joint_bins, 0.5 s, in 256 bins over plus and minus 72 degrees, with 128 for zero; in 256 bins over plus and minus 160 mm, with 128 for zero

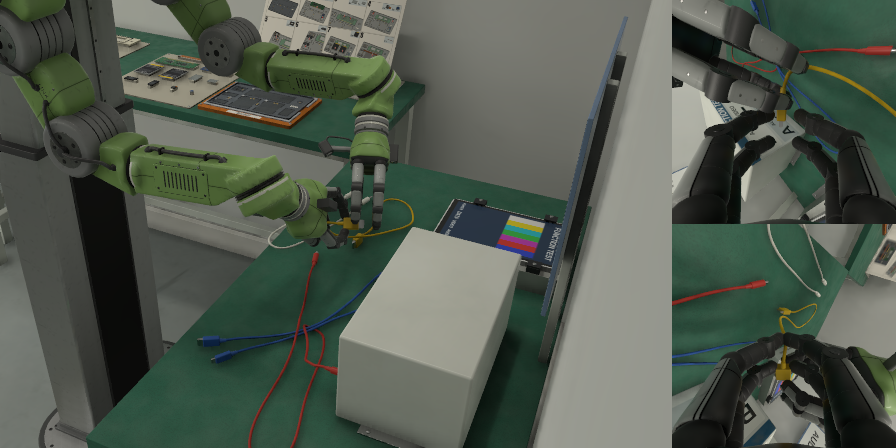R joints 1 -16 33 79 83 -106 -69, 462 -15 119, 14 76 -64, -29 65 71, 0, tips 18 -5 147, 18 5 146, -18 13 146, -18 -16 146. L joints -3 -22 55 61 69 -92 -43, 511 10 128, 25 -67 -70, -23 66 -71, 20, tips 18 18 146, 18 -18 147, -18 -18 146, -18 18 146. Torso joints 826. Base. Camera 859 -959 769, -32 78 -54, 91 40 3

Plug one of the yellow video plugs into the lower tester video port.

128 128 128 129 127 129 128 0 128 128 128 128 128 128 128 128 128 128 128 128 139 121 140 135 131 106 132 41 128 128 128 128 128 128 128 128 128 128 128 128 128 128 128 128
